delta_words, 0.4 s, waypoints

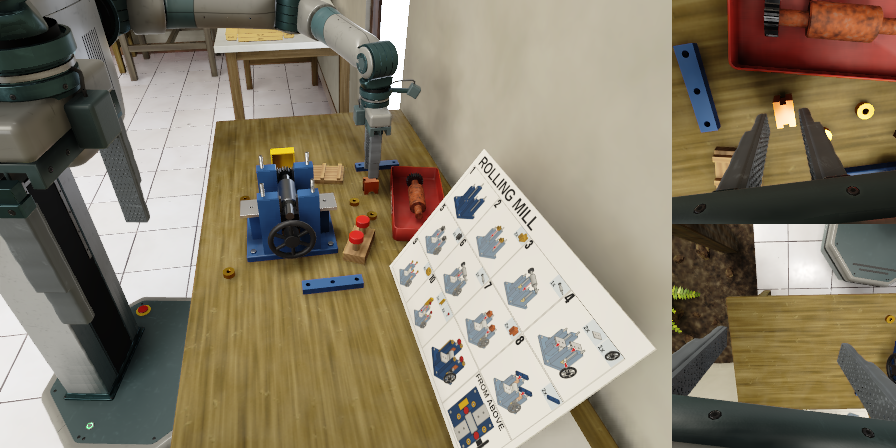R -219 285 316, 0 100 0, 2 0 100, 128. L 85 557 926, 0 100 0, 15 0 -99, 35. Base. Camera 1424, 0 62 79, 100 0 0

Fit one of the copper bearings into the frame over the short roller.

R right 0 L down 30 B500500500
